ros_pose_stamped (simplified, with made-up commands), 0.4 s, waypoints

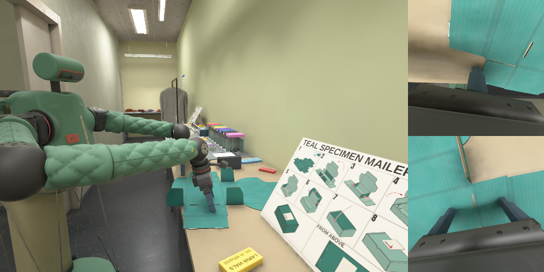R 824 -188 17, 26 4 -96, 17 -99 0, 104. L 640 102 18, 0 0 -100, 17 -99 0, 0. Base. Camera 918 -970 404, -15 97 -17, 99 15 -1
right_pose: {position: {x: 0.8235, y: -0.1881, z: 0.0167}, orientation: {x: -0.988, y: -0.083, z: -0.133, w: 0.011}}
right_gripper: {position: 0.1036}
left_pose: {position: {x: 0.6403, y: 0.1024, z: 0.0184}, orientation: {x: 0.996, y: 0.085, z: 0.001, w: 0.002}}
left_gripper: {position: 0.0000}
base: {forward: 0.0000, left: 0.0000, turn_left: 0.000}

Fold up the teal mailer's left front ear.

right_pose: {position: {x: 0.8236, y: -0.1879, z: -0.0026}, orientation: {x: -0.988, y: -0.084, z: -0.130, w: 0.006}}
right_gripper: {position: 0.1041}
left_pose: {position: {x: 0.6409, y: 0.0984, z: 0.0104}, orientation: {x: 0.996, y: 0.085, z: 0.002, w: -0.006}}
left_gripper: {position: 0.0010}
